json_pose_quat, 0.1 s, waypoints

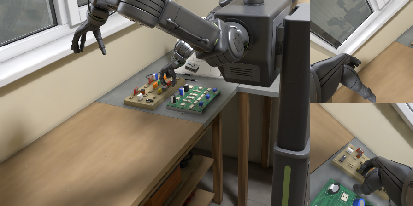R 496 -202 100, -2 1 -100, 100 -9 -2, 33, tips 13 17 104, 20 62 105, 5 62 106, -8 34 55, -18 33 50. L 502 267 416, 0 0 -100, -100 0 0, 81, tips 13 10 103, 18 -89 104, 3 -90 105, -11 -90 102, -24 -88 86. Base. Camera -308 1170 796, 49 -75 -44, -86 -51 -9
{"right": {"position": [0.496, -0.202, 0.100], "rotation": [0.009, -0.737, -0.676, 0.004], "gripper": 0.033, "thumb": [0.013, 0.017, 0.104], "index": [0.020, 0.062, 0.105], "middle": [0.005, 0.062, 0.106], "ring": [-0.008, 0.034, 0.055], "little": [-0.018, 0.033, 0.050]}, "left": {"position": [0.502, 0.267, 0.416], "rotation": [0.001, 0.707, -0.707, 0.000], "gripper": 0.081, "thumb": [0.013, 0.010, 0.103], "index": [0.018, -0.089, 0.104], "middle": [0.003, -0.090, 0.105], "ring": [-0.011, -0.090, 0.102], "little": [-0.024, -0.088, 0.086]}, "base": [0.000, 0.000, 0.000]}

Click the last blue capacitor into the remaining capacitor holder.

{"right": {"position": [0.564, -0.265, 0.100], "rotation": [0.006, -0.796, -0.605, 0.003], "thumb": [0.012, 0.016, 0.104], "middle": [0.004, 0.063, 0.106]}, "left": {"position": [0.502, 0.266, 0.416]}}
